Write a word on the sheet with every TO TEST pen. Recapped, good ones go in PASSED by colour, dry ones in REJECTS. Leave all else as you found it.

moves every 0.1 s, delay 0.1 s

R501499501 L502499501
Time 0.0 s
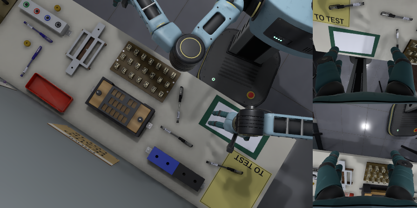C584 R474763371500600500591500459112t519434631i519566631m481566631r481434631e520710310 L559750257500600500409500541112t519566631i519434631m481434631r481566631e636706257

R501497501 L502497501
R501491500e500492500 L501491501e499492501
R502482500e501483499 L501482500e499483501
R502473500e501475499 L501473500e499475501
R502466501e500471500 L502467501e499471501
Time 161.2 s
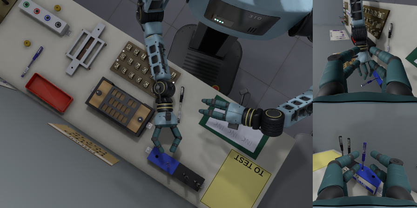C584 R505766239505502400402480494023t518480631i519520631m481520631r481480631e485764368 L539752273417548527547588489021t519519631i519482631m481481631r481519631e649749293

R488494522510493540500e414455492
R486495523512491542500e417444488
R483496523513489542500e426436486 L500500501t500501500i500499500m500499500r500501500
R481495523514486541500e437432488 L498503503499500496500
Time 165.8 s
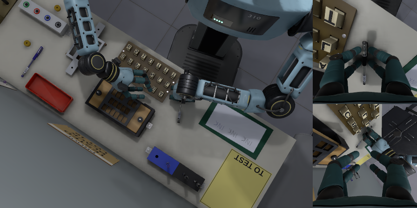C584 R485757291570567475568447551024t518480631i519520631m481520631r481480631e438702378 L522794290500600500599500487012t519514631i519485631m481484631r481516631e598742277

Lt500497500i500503500m500504500r500494500
Lt500501500i500501500m500504501r500494500
Lt500499499i500502499m500500501r500499499
Lt500495498i500508497m500505498r500494497
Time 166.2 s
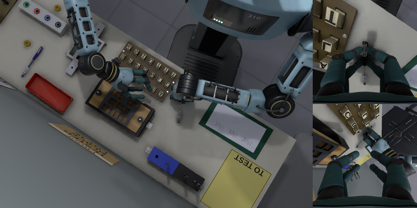C584 R485757291570567475568447551024t518480631i519520631m481520631r481480631e438702378 L522794290500600500599500487008t519511632i519487632m481488631r481511632e598742277

Lt500493497i500510496m500507496r500492496
Lt500494498
hold
hold
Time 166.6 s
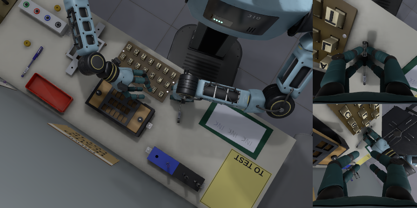C584 R485757291570567475568447551024t518480631i519520631m481520631r481480631e438702378 L522794290500600500599500487006t519510631i519488631m481488631r481510631e598742277

Lm500506498
L501498500
L501493500
L501484500
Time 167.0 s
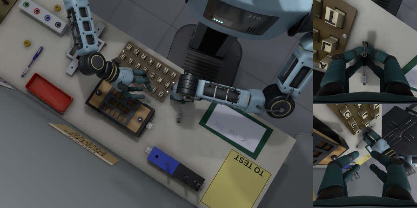C584 R485757291570567475568447551024t518480631i519520631m481520631r481480631e438702378 L522794290500600501599500487005t519510631i519489631m481488631r481510631e598742277

L501474501
L503467499500495503500
L504464495502487507500
L507466490506477513500
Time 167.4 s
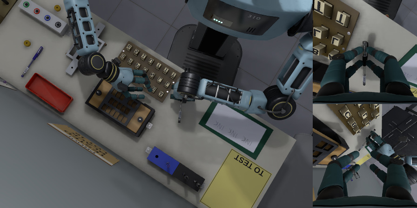C584 R485757291570567475568447551024t518480631i519520631m481520631r481480631e438702378 L522786290498600501599502490005t519510631i519489631m481488631r481510631e598741276

L510469486511467518500
L513473482515460521500
L514475481519457522500
L514476480523456521500
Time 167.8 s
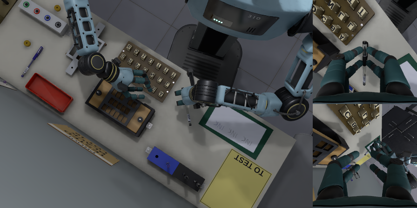C584 R485757291570567475568447551024t518480631i519520631m481520631r481480631e438702378 L524776285477597509594520528005t519510631i519489631m481488631r481510631e608744275

L513477480526457520500
L513477480529459519500
R501500501 L513477480532461518500
R506499500501501498500 L513477480535463518500
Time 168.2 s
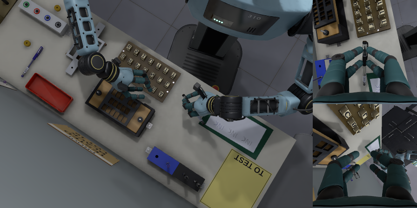C584 R485757291570567475568447551024t518480631i519520631m481520631r481480631e438702378 L528768279450584519564522574005t519510631i519489631m481488631r481510631e623750281

R513497497501502493500 L513478480537465517500
R527495493502503485500 L513478480540468516500
R542492488503505476500 L513478480542470515500
R554490484504506469500 L512478480545473515500
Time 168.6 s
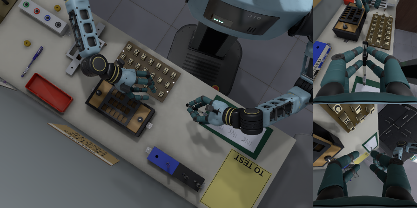C584 R491756289576559474563440549024t518480631i519520631m481520631r481480631e438703377 L531760273427563526528493596005t519510631i519489631m481488631r481510631e633754290

R561489482506507464500 L512478480547476514500
R564489481507506462500 L512478480548480514500
R565489481508504462500e509544467 L511479480549484513500
R563489481507502464500e517558471 L511479481549487513500
